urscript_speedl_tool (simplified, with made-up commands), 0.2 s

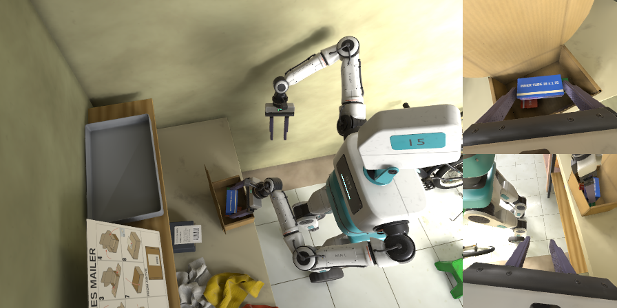R 250 1310 795, 6 87 -50, -100 8 3, 52. L 37 1408 502, -60 80 0, 0 0 100, 122. Base. Camera 2235, 2 88 47, 100 -2 0

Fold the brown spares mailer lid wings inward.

right: speedl(in_tool([0.000, 0.000, 0.000, 0.00, 0.00, 0.00]), a=5)
right: rq_move(152)
left: speedl(in_tool([0.016, -0.002, -0.025, 0.00, 0.00, 0.00]), a=5)
left: rq_move(12)
set_base([0.000, 0.000, 0.00])
